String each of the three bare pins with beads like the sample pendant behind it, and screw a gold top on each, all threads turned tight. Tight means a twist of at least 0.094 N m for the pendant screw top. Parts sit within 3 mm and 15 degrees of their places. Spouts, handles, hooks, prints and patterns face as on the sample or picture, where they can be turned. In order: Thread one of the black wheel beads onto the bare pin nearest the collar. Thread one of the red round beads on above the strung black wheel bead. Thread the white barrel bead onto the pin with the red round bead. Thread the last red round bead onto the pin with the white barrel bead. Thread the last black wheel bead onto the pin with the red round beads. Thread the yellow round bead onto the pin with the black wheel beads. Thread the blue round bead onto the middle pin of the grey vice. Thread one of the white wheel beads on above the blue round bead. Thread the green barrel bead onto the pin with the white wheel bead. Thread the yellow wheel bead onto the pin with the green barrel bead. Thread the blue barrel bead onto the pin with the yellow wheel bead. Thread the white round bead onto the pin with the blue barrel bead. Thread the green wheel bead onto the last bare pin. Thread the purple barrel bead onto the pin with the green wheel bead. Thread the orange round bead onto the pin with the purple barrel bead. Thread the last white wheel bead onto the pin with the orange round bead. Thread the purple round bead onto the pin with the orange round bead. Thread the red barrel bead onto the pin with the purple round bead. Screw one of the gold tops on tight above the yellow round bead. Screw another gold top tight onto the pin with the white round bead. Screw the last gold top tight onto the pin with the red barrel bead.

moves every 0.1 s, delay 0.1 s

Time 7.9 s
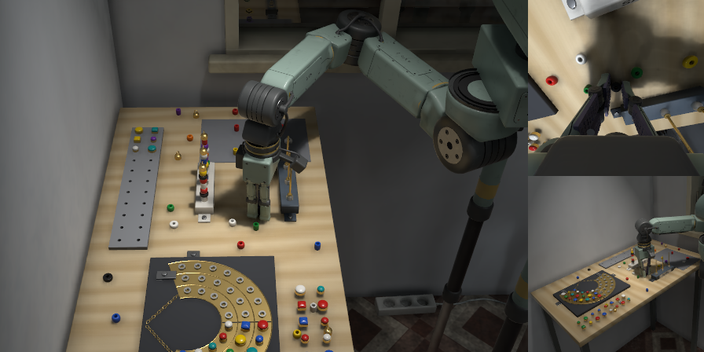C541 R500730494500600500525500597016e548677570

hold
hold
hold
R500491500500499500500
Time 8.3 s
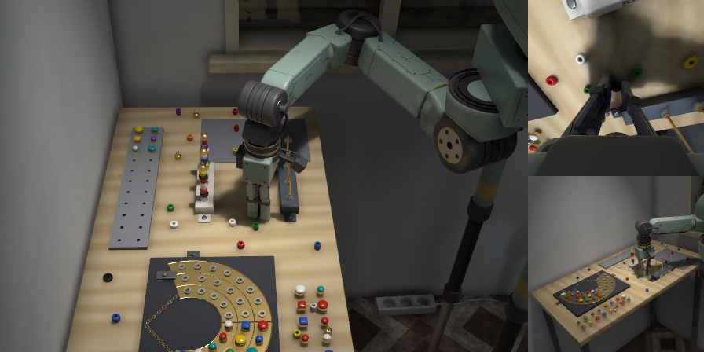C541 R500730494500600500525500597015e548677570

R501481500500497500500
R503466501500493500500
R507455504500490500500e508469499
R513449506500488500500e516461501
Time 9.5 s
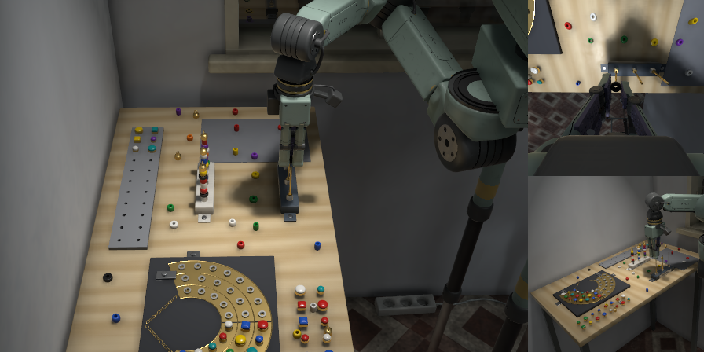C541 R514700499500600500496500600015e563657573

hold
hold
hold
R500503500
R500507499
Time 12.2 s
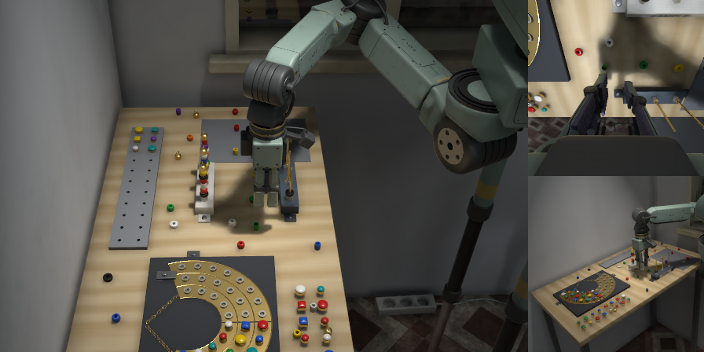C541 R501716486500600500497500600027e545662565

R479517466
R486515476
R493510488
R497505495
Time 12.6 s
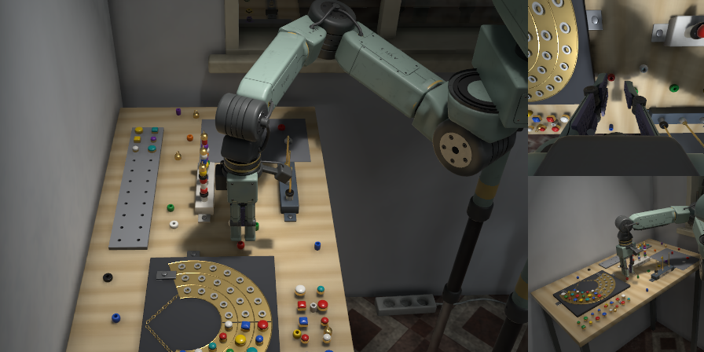C541 R491722471500600500497500600027e531664553

R499502499500501501500
hold
hold
hold
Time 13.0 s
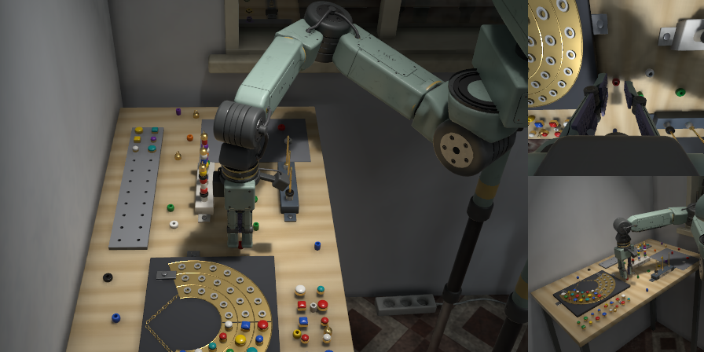C541 R491724470500600500498500600027e530664552

R501505500
R501510500
R501513500500499499500
R500511500
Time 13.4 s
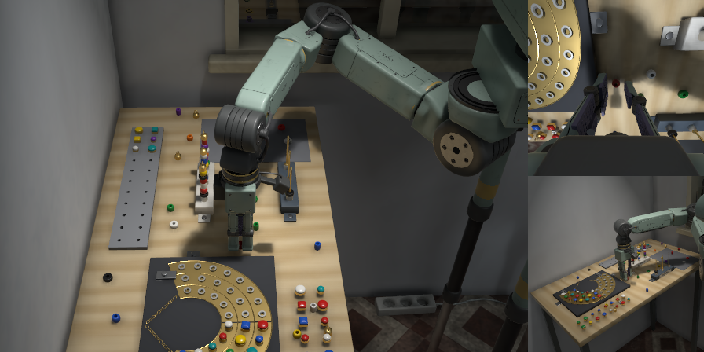C541 R491726470499600500498500600027e530665552

R500507500
R500504500
hold
hold
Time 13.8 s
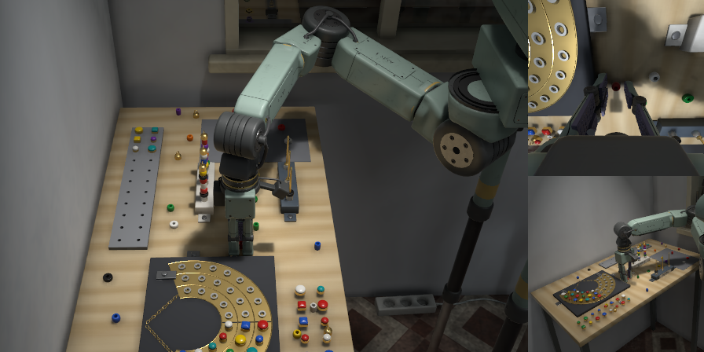C541 R491729470500600500497500600027e529667552

R500500500500500500473
hold
hold
hold
hold
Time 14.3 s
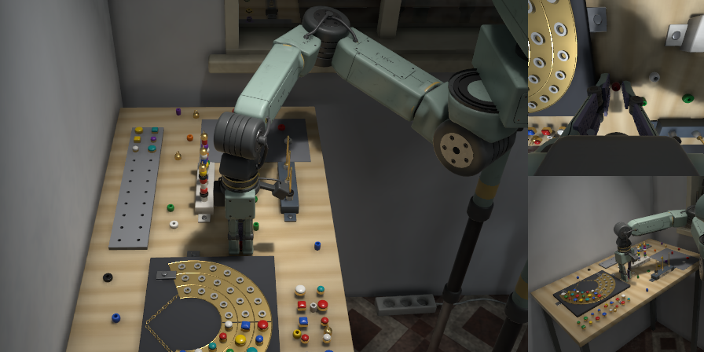C541 R491729470500600500497500600016e529667552

hold
hold
hold
hold
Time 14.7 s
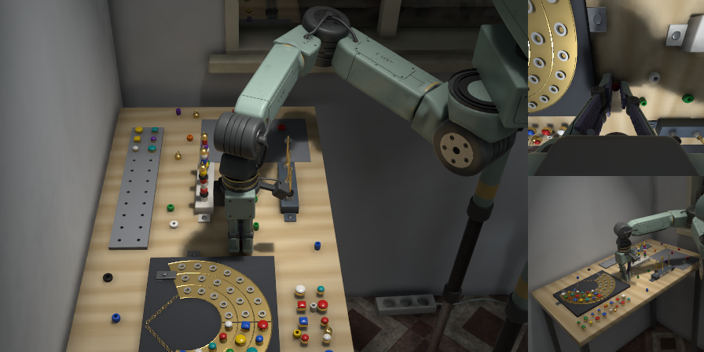C541 R491729470500600500497500600012e529667552

hold
R502492503
R506483507
R513471515
R520464523
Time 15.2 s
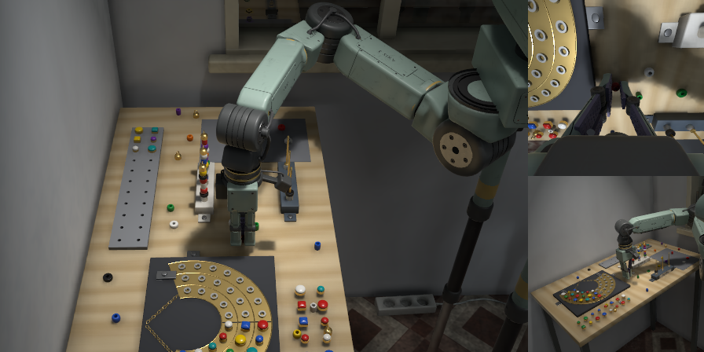C541 R493725472500600500497500600012e531665553

R524461528500500500500
R526461530
R526461531500499499500e536484521
R526463532
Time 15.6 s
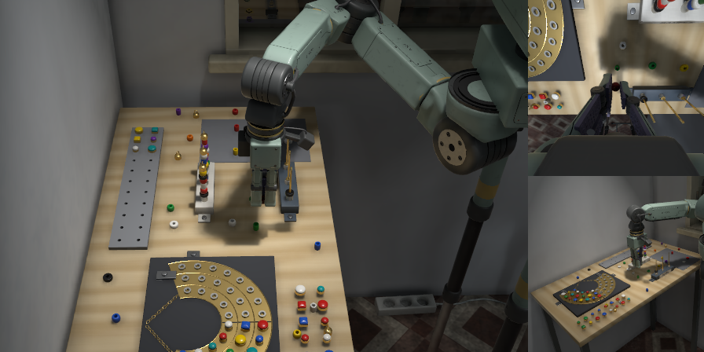C541 R503708484499600500497500600012e543659562

R524472530
R522482528
R517494523
R513504516
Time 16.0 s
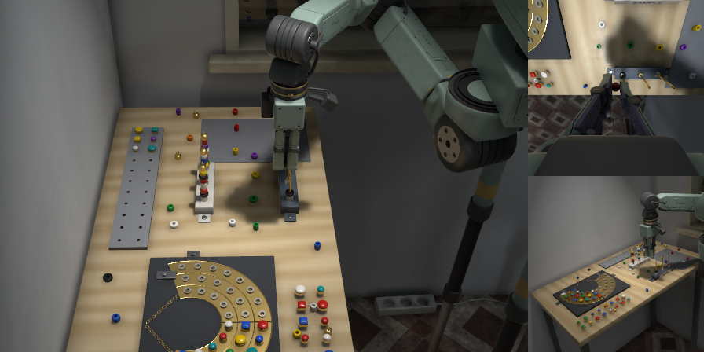C541 R512698496499600500496500600012e557656570

R506507508
R502505504500499500500
R500502501
hold
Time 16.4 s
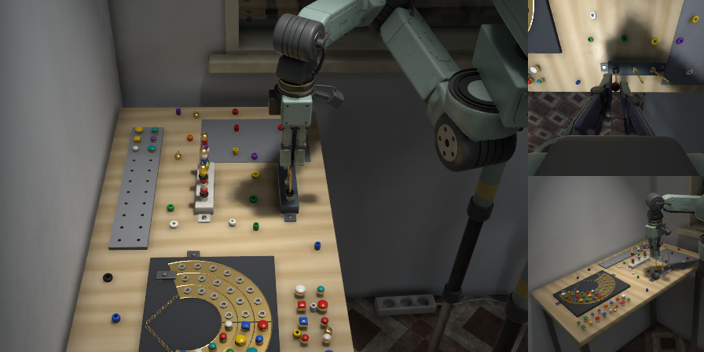C541 R514700499500600500496500600012e562659573

hold
R500504500
R500507500501500500500
R500508500
R500508500
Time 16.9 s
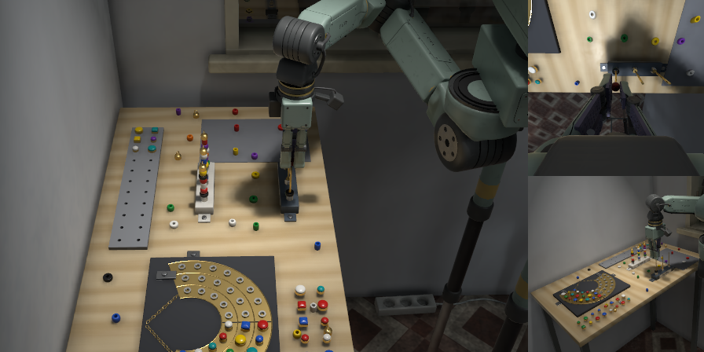C541 R514702499500600500496500600012e562660573

R500513500
R500519500
R500527500
R500533500
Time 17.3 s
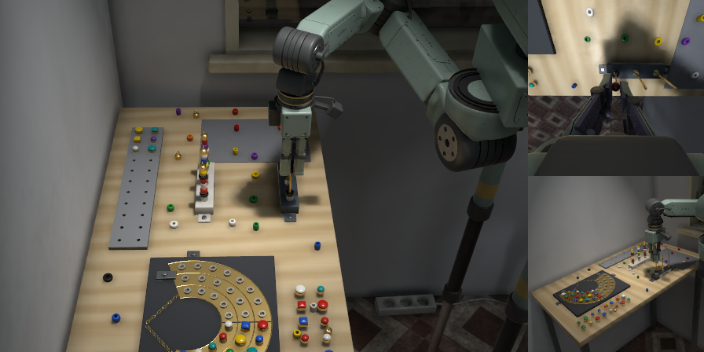C541 R514707499500600500495500600012e562662574

R500528500
R500518500e501506502
R500508500
hold
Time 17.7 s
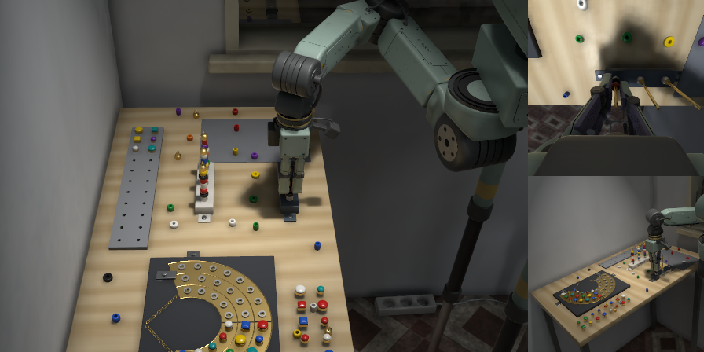C541 R514718499500600500495500600012e562667575

hold
hold
R500499500500500500515
R499497500
R495492499500498500500
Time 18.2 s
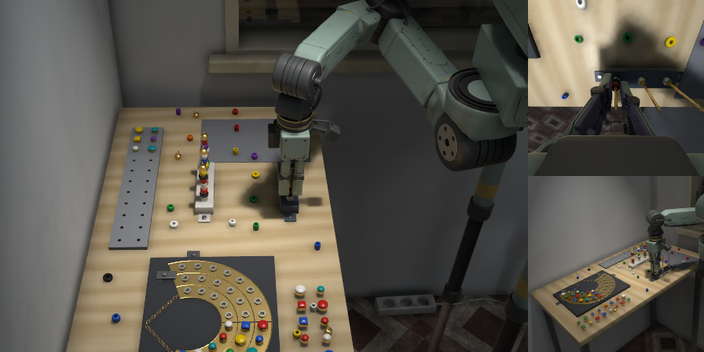C541 R514718499500600500495500600013e562667575

R490486496500494500500
R486484488500488500500
R485486479500484500500
R492490471500481500500
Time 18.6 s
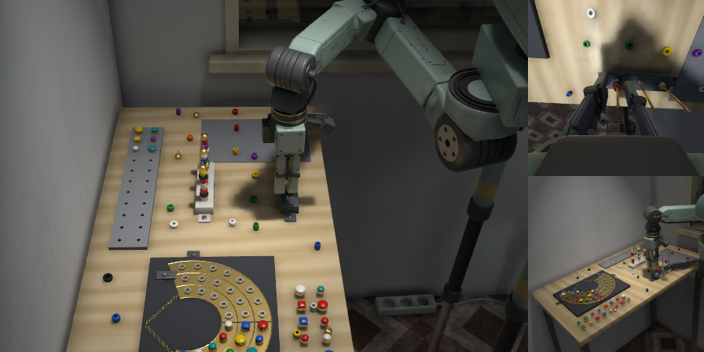C541 R511714497500600500487500599027e558665573

R501493466500480500500
R507496464500480500500
R510499463500479500500
R512502464500479500500
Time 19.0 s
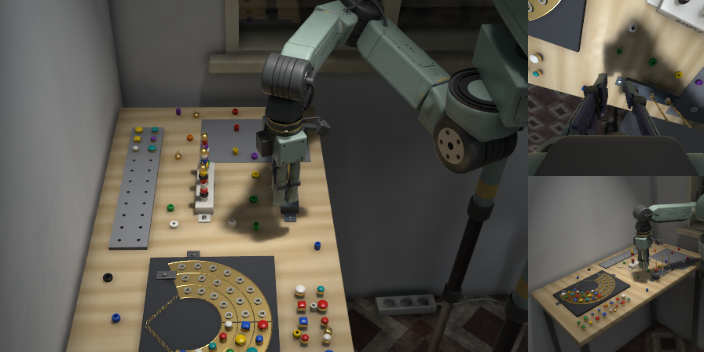C541 R510710483500600500460500592027e545664565

R514503465500480500500
R514504465499480500500
R514505464499479500500
R513506464500479499500e474499471
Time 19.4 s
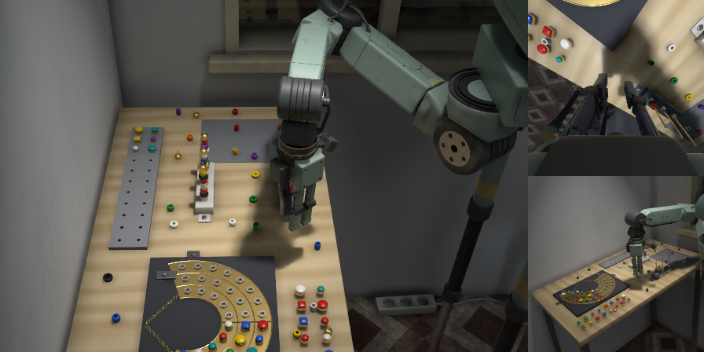C541 R515711469500600501435499576027e534664556

R513507464500479499500
R513508465499479500500
R512509465499480500503
R512510465500479500500
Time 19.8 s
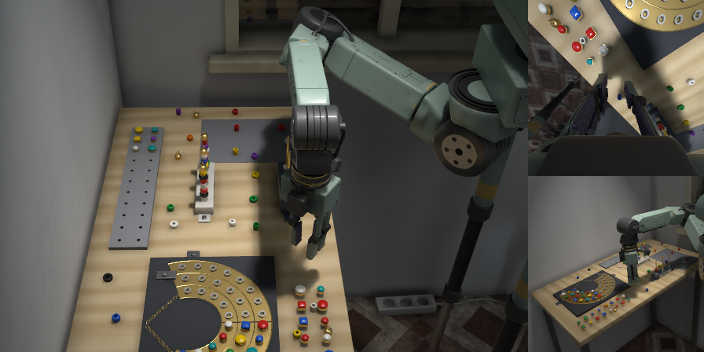C541 R521714454500600501416500554027e524664544

R511510465500480500500
R510511465499480500500
R509512466499480500500
R507513471499482500500
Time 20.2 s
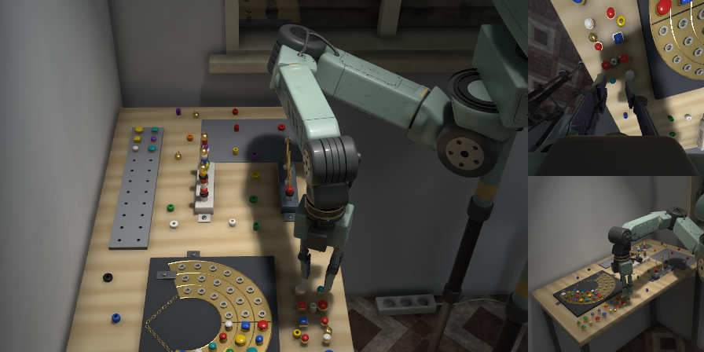C541 R525718440500600501404500527030e515666528

R505511476500486500500
R502508486500492500500
R501504493
R500502498
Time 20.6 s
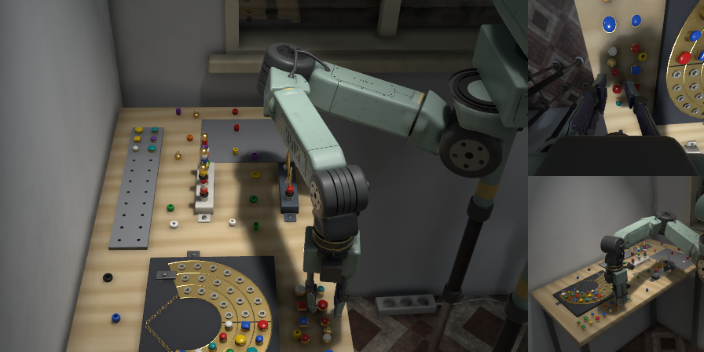C541 R528723430500600501400500507030e510668518

hold
hold
hold
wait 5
R501501501499497500500
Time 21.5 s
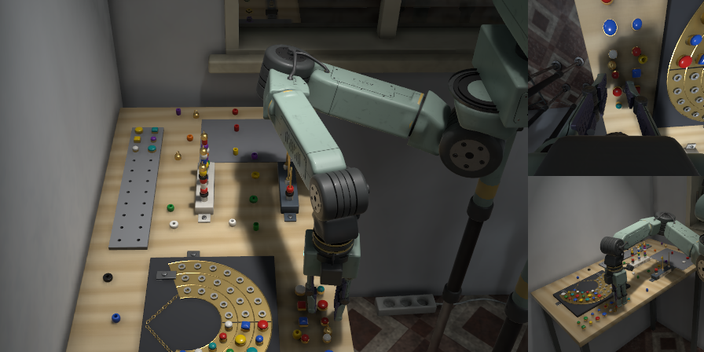C541 R528723429500600500400500506030e510669517

R502502501499494500500
R502503501
R501504500
R500506500
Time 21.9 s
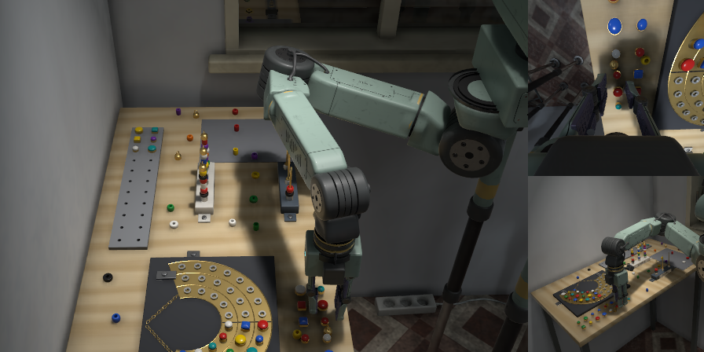C541 R528724429500600500400500501030e510670518

R500508500
R500509500
R500508500
R500506500
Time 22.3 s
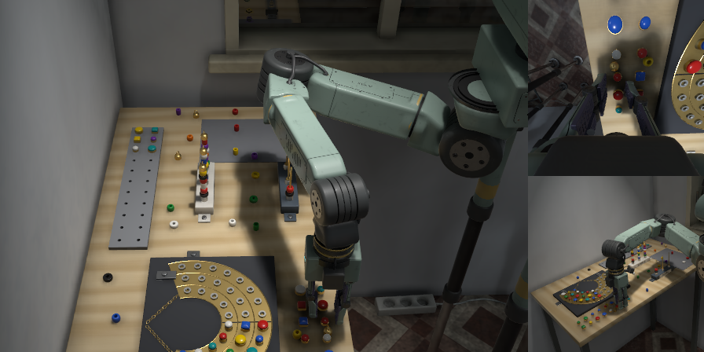C541 R528727429500600500400500501030e510671518

hold
R500501500
hold
hold
R500500502
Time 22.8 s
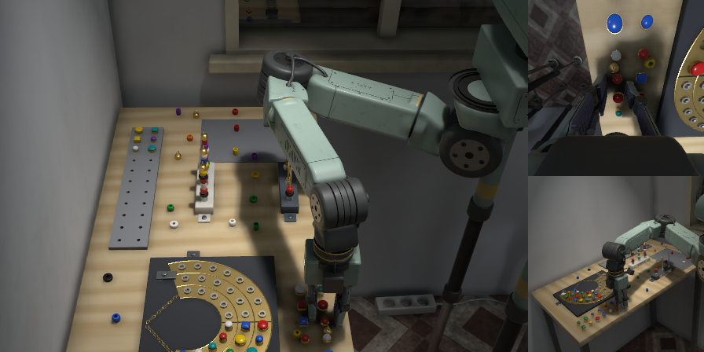C541 R528729429500600500400500501030e510672518

R500500504
R500500507
R500500509
R500500510
